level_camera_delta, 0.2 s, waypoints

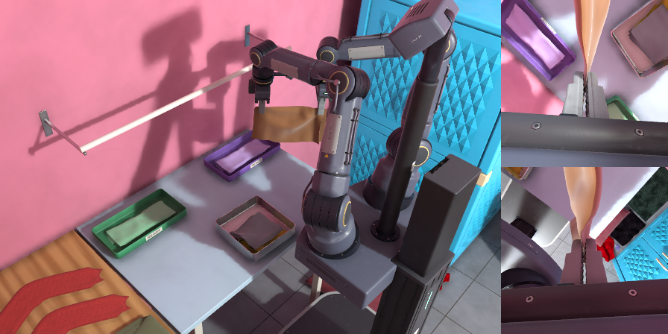R 250 938 1402, 0 100 4, 2 -4 100, 3. L 53 937 1404, 0 99 15, -2 15 -99, 3. Base. Camera 1351, 1 65 76, 100 -2 0

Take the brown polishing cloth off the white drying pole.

R496535477496515500504 L498534502499515500503 B500500500
